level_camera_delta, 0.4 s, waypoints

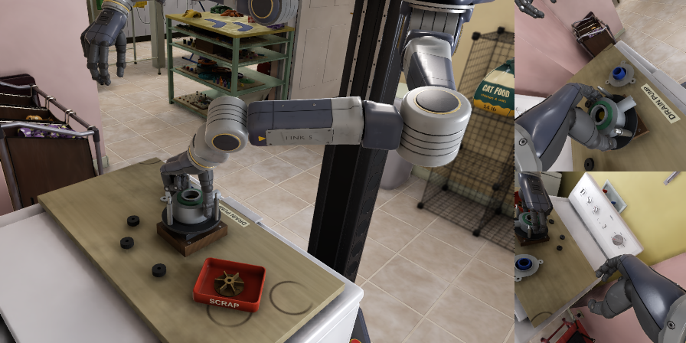R -313 294 922, 0 100 0, -30 0 -96, 46, tips 15 17 124, 23 77 125, 6 77 125, -10 40 66, -22 39 59. L -98 460 676, 0 100 0, 71 0 -71, 81, tips 16 1 124, 24 -95 126, 6 -95 126, -10 -42 57, -22 -41 52. Base. Camera 567, 4 49 87, 100 -7 0

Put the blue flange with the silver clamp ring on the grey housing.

R500500500500500500501t500500500i500500500m500501500r500500500l500500500 L500464504500499500501t499502500i500500499m500500500r500501507l501501506 B500500500
